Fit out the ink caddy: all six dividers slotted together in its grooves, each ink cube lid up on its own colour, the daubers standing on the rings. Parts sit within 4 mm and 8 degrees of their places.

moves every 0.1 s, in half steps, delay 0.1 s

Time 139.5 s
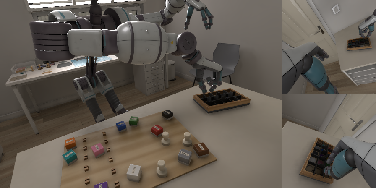C526 R563579415505600501599495509004t522541653i524576655m509554590e425508380 L583523516500600500431500572119t522514652i530370654m506370654e553508643

R395494456500470502500t500489500i499510500m500500502e400508469
R395504456502468502500t500489500i499511500e403518474
R397504458502468502500t500492500i499508500e404520480
R397504458501470504500e407520485
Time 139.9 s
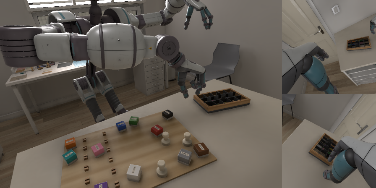C526 R545578407505600501596495528021t521529653i523587655m509554592e409509376 L582522516500600500431500572119t522514652i530370654m506370654e553509643

R397502458501470504500e408520490
R402504462501472504500e422520493
R416502465502476502500e429516496
R440504476502482502500
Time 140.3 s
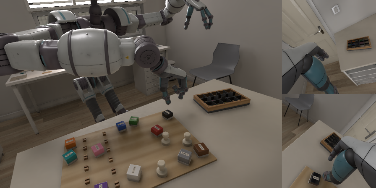C526 R525578399504600501588496547025t521527653i522590655m509554592e391513374 L582523516500600500431500572119t522514652i530370654m506370654e553508643

R463502483502488502500
R483504494
R495502497
R500500500500500502500
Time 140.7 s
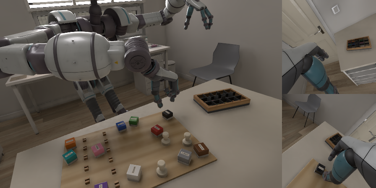C526 R518578396503600502585496553025t521527653i522590655m509554592e383515373 L583523516500600500431500572119t522514652i530370654m506370654e553508643

R500500500
hold
R500506502
R501512504
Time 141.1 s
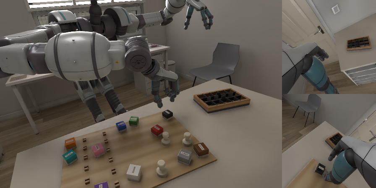C526 R518578396503600502585497553025t521527653i522590655m509554592e384515374 L583522516500600500431500572119t522514652i530370654m506370654e553508643

R503528507500498500500
R506544512
R506554512e512516501
R503552507
